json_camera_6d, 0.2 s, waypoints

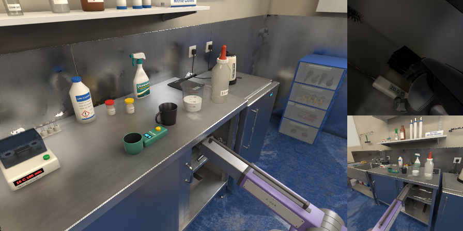R -42 222 1296, -21 83 52, -76 -47 44, 49, tips 15 16 122, 21 80 123, 4 80 123, -13 81 119, -28 82 106. Camera 1440, -1 -86 -50
{"arm": {"position": [-0.042, 0.222, 1.296], "rotation": [-0.612, 0.306, -0.729, -0.763, -0.471, 0.443], "gripper": 0.049, "thumb": [0.015, 0.016, 0.122], "index": [0.021, 0.080, 0.123], "middle": [0.004, 0.080, 0.123], "ring": [-0.013, 0.081, 0.119], "little": [-0.028, 0.082, 0.106]}}

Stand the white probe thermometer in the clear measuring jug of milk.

{"arm": {"position": [-0.044, 0.226, 1.299], "rotation": [-0.615, 0.303, -0.728, -0.767, -0.446, 0.462], "gripper": 0.049, "thumb": [0.015, 0.015, 0.122], "index": [0.021, 0.080, 0.123], "middle": [0.004, 0.080, 0.123], "ring": [-0.013, 0.080, 0.119], "little": [-0.028, 0.082, 0.106]}}
